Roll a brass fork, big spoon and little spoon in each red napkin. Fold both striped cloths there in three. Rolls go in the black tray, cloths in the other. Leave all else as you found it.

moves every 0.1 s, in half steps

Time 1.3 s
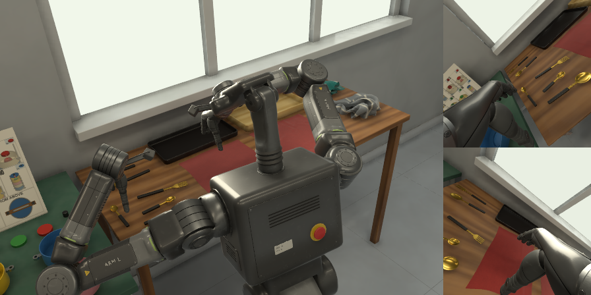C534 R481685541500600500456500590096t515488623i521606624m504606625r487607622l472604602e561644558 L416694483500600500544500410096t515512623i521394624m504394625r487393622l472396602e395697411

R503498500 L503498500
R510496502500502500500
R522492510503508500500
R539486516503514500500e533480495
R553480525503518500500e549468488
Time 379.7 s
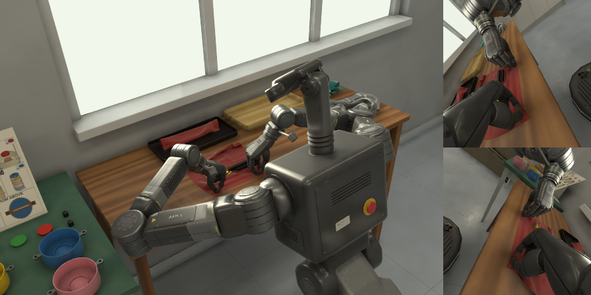C534 R520732556499600500408499461000t516539623i517555624m507543567r490540559l479540554e614703585 L482732534501600501429501429000t515460623i516445624m506456565r490459558l478459553e431698449

Lt500499500i500501500
Rm500501498 Lt500501500i500500501m500500501r500500501l500501501
R500500500t499500500i500500501m500501500r499501500 Li500499500m500500503r500500502l501501502
Rt500502500i500498500 Lt500498500i500501500
R499502499t500503499i500497499 Lt500498500
Rt500504499i500496499m500500499r500501499 Lt500496499i500503499
R499500499 L503502500t500495499i500504499m500500499r500500499
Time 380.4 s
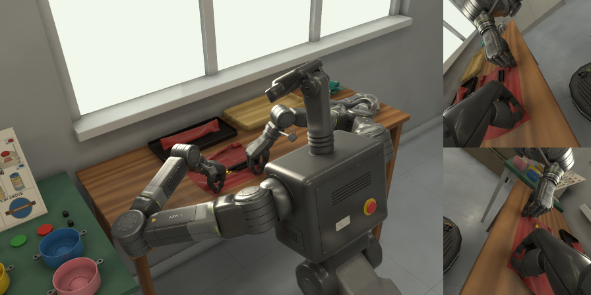C534 R519732556499600500408499461000t515539623i516555624m507544566r490541559l479541553e614703585 L482732534501600501429501429000t515460624i516445625m507456568r490458560l479460554e431698449

Rl500500499 L503500500i501504499m500500498l500500499
R499500499 L503500500m500500497r500500498
Li501505498r500499498l500499498
Lt500495498
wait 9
R501496499t501506498i501495498 L501496499t501493498i501506498m500500499
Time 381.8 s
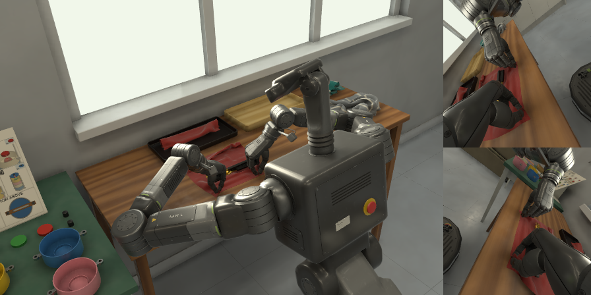C534 R519732556500600500408499461000t515539623i516555625m507544565r490542558l478541552e614703585 L483732534501600500430501429000t515460624i517445624m507456565r490457557l478459552e431698450

R501490499499500501500t501507498i501494498m500501499r500501499l500501499 L500490500499500499500t501492498i501507498r500500499
R501482501497500500500t501508498m500501498 L500482500m500499498l500500499
R501474501496500498500r500501498 L499476501497500497500
R500470503496500498500i501493498 L500472503496500496500t501492497i501508497r500499499
R500470506493500498500 L496470504494500497500t501491497
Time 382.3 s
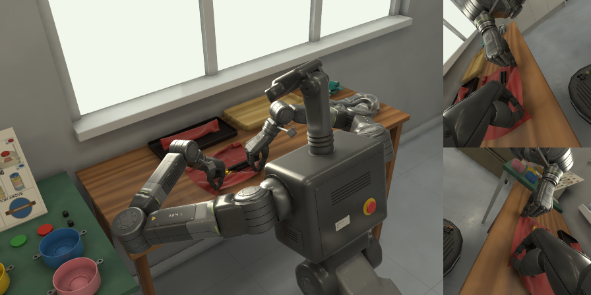C534 R519729556500600498408499461000t515540624i516555625m507545563r490543556l478542551e613702585 L482729534502600499430501429000t515460624i516445625m507455563r490458557l478459551e431697451

R498470510492500497500i501492497 L495470507494500497500
R496472514492500497500t501508497 L492472510495500494500
R493472517492500497500 L489474512493500493500
R492474518492500497500 L487474512493500493500
R492478518492500497500 L487476515493500493500
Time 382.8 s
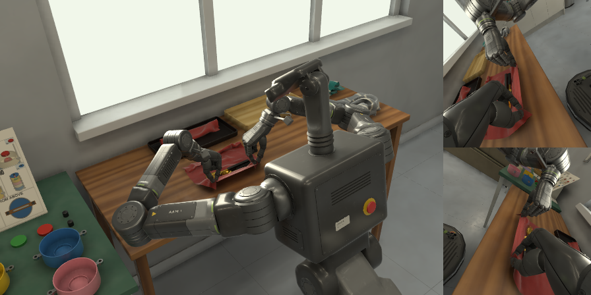C534 R518721560503599490408499461000t515540624i516555625m507545563r490543556l478542551e610699586 L480722537508599493430500429000t515460624i516445625m507455563r490457556l478459551e431694455

R491480519490500495500 L486480518492500494500
R488482522490500495500 L483484520490500492500
R487484525488500495500 L482486522491500490500
R487488525486500494500 L482490522491500490500
R486490526486500494500 L483490523491500490500
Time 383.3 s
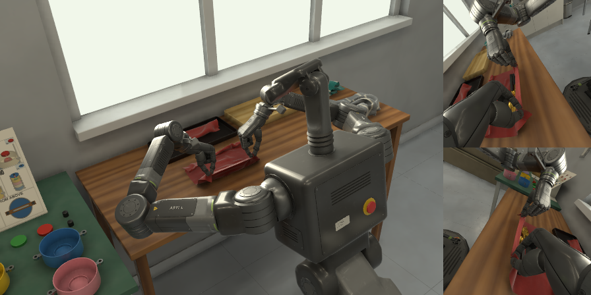C534 R515718565507598481408499461000t515540624i516555625m507545563r490543556l478542551e605698587 L476718541515598486430501429000t515459624i516445625m507455563r490457556l478459551e432694462

R484494528488500495500 L483494523489500491500
R484498528488500495500 L480496523489500491500
R486502526489500494500 L482500525490500492500
R486504526489500494500 L483504523492500491500
R488506522490500495500 L485508519492500491500
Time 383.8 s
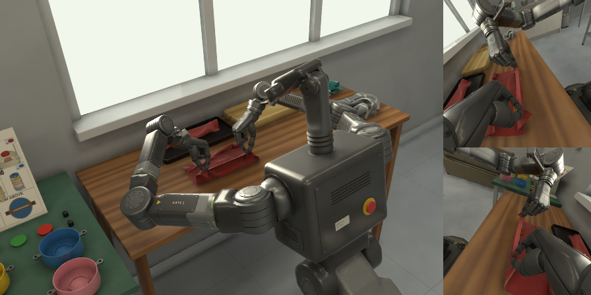C534 R511717572512594469408499461000t515540624i516555625m507545563r490543556l478542551e598698587 L472718548523594477429500429000t515459624i516445625m507455563r490457556l478459551e434694470

R491508519492500497500 L488508516493500493500
R492506515493500498500 L489506512494500497500
R494504511496500498500 L492504510496500498500
hold
hold
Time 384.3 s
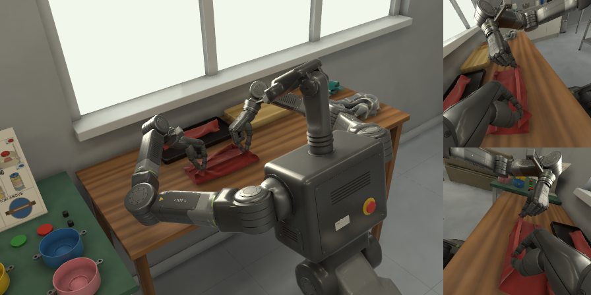C534 R508719575514592464408499461000t515540624i516555625m507545563r490543556l478542551e594698587 L469720551527592473430500429000t515459624i516444625m507455563r490457556l478459551e435695474

R501498499500500500500 L501498499500500500500
hold
hold
R501502501499500499500 L500500500
R500504503 L499502501499500499500e501496504
R498508504496500498500 L497506503497500497500
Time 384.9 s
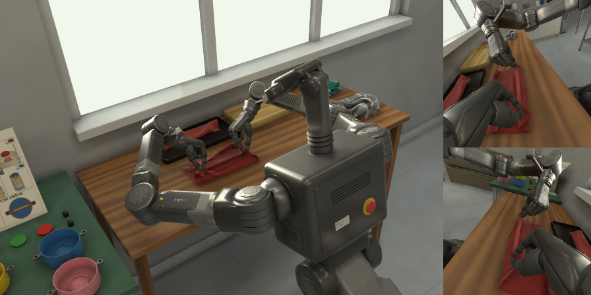C534 R508719576515592464408499461000t515540624i516555625m507545563r490543556l478542551e594699586 L469720551528592473430500429000t515459624i516444625m507455563r490457556l478459551e436694474

R497510506496500498500 L495508507496500496500
R495514507494500497500 L494512508496500496500
R495514510494498497500 L494514508496500496500
R494516508494498497500 L495514507496500496500
R495516507494500497500 L495514507496500496500
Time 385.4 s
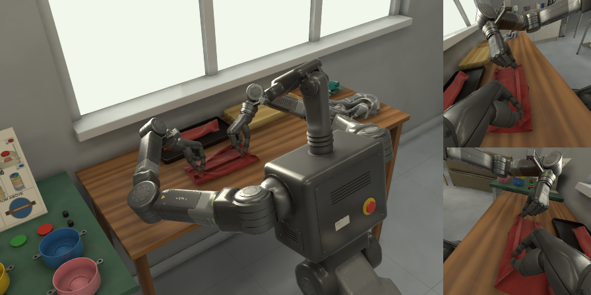C534 R507723578517590459408500460000t515540624i516555625m507545563r490543556l478542551e590700586 L468723553532590469430500429000t515459624i516444625m507455563r490457556l478459551e437695477

R497518506496500498500e490502498 L495514507497500497500
R497518506496500498500 L496514504497500497500
R497516506 L498514504
R497514503497500500500 L498514504499500499500
R499510501497500500500 L499510501499500499500
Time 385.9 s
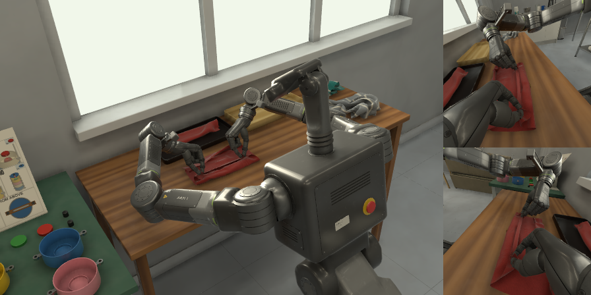C534 R505728579518588456408500460000t515540624i516555625m507545563r490543556l478542551e588701585 L467727555534588467429501429000t515459624i516444625m507455563r490457556l478459551e439697480

R500508500 L499506501
hold
hold
hold
R503498500 L500498497500500500500
R503500503t501505498i501495498m500500502r500499502l500499501 L497500497t501496498i501506498m500500502r500501502l500501501
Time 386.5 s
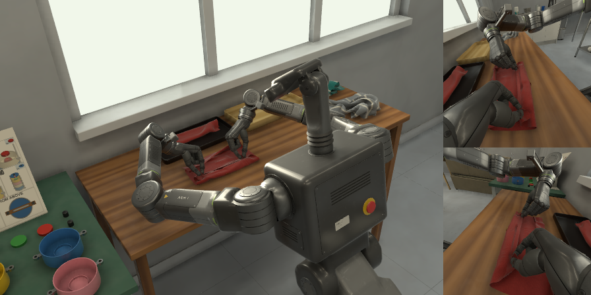C534 R505729579519588456408499460000t515540624i516555625m507545563r490543556l478542551e588702585 L466729555535588467429501429000t515459624i516444625m507455563r490457556l478459551e439698480

R505500506t500498500i500502500m500499504r500499504l501498503 L494500497t500504500i500499500m500501504r500504504l500501503
R505500506t500495501i500504501m499498509r500497507l501498507 L493500498t500506501i500497501m500501506r500502508l501502507
R507500505t500488501i499509501m499499505r500498508l501499504 L494500497t500512501i499491500m500501508r500501507
R506500503t500490501r500499505 L494500497t500510501r500500505
R504500502t500494500i499505500m500500502r500500502l500500502 Lm500501504l500500502
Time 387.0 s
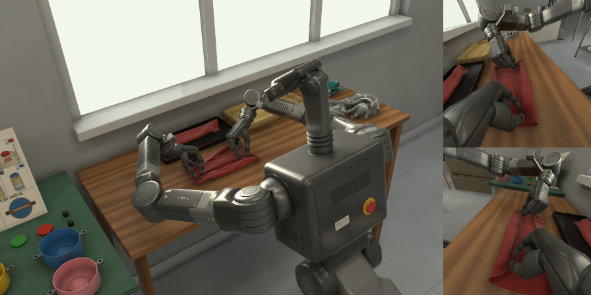C534 R506730581519588455408499460008t515530624i516563626m506544570r490540565l479540557e588702585 L464729555535588467430501429007t515469624i516437625m507456572r490460565l479461558e439698480

Rm500500502r500500501 Lm499500502r500500501
Rm500500502r500500501 Ll500500501
Rm500500502l500500501
Rm500500502
Rl501500501
Rm500500501
R500494500 L501494499
R500488503503500500500 L499488501503500503500
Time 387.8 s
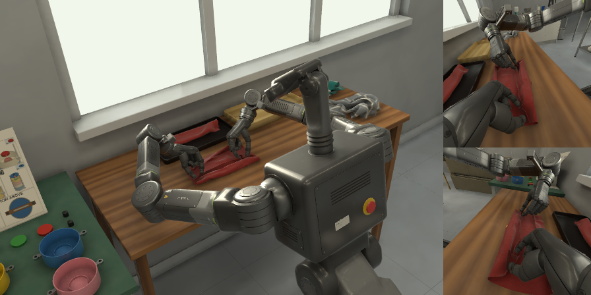C534 R506730581519588456408499460010t515529624i515565626m506543574r490540566l479539559e588702585 L464729555535588467430501429011t515472625i515435625m506456574r490460566l479461559e439698480

R497480506507500502500t500498500i500501500 L497480506505500506500t500501500i500498500
R494472508510502505500 L495472510507500507500
R492468512514502506500t500497500i500503500 L494468514509500510500t500503500i500497500
R489466518517502507500 L493468519512498513500
R489470521521500508500t500497500i500503500 L496472522518498516500t500503500i499497500
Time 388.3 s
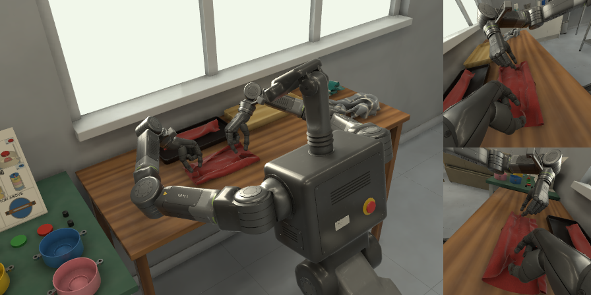C534 R504724584515592464408500461014t515526624i515567626m506544574r490540566l479539559e588698586 L462723558528592473430500429015t515474625i516433625m506456574r490460566l479461559e438694481

R488474522525500510500 L496476525520498519500
R487478525529502511500t500497500i500503500 L496480525523500522500t500503500i499497500e496480498
R486480526531502513500 L496480528523498525500
R487482528532502514500t500497500i499504500 L496482528524498524500t500504500i500496500
R486484526532502514500t500497500 L496486531524498524500
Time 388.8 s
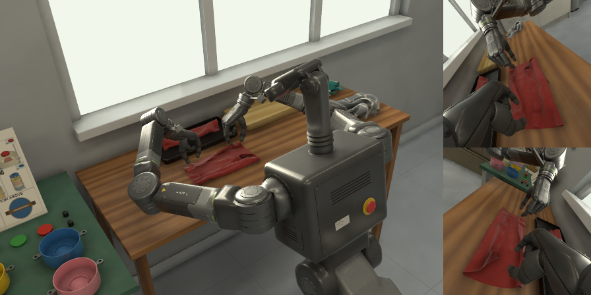C534 R500719592505599487408500462019t515523624i515571626m506544574r490540566l479539559e589693587 L460719566510599491431500428020t515477625i515429625m506456574r490460566l479461559e437690480

R486484526529502511500t500497500i499503500e507484505 L494486529523498522500t500503500i500497500
R486486523526502511500i500502500 L497486527520498522500
R489488521522502510500t500498500i500502500 L498488521516498518500t500502500i500498500
R492490515518500508500 L499490517512500513500
R495492510512500505500 L501494510510500508500
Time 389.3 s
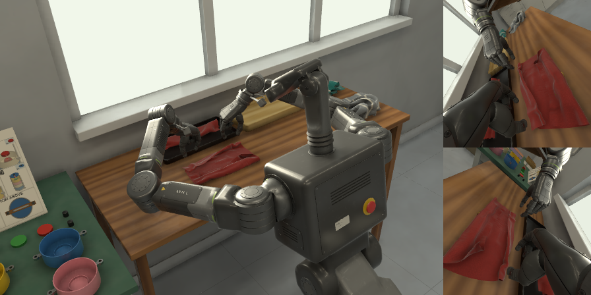C534 R496717599496600508407500463025t515519624i515575626m506544574r490540566l479539559e591691588 L458716573493600506432500427025t514481625i515425625m506456574r490460566l479461559e437688480

hold
hold
hold
R504502496500498503500 L500500500501502499500
R506506495497494506500 L500504500501504499500
